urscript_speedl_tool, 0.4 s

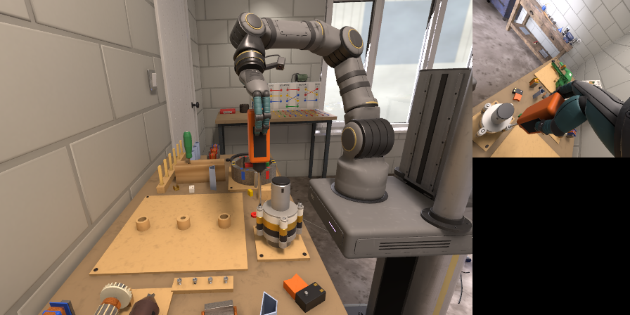R 44 100 474, -1 100 0, 5 0 -100, 35, tips 13 14 105, 20 62 105, 6 61 105. Base. Camera 383, -1 33 94, 100 3 0

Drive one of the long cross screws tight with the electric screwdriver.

speedl(in_tool([0.001, -0.001, 0.001, 0.00, 0.00, 0.00]), a=5)
rq_move(189)
set_thumb([0.000, 0.000, 0.000])
set_index([0.000, 0.000, 0.000])
set_middle([0.000, 0.000, 0.000])
set_base([0.000, 0.000, 0.000])
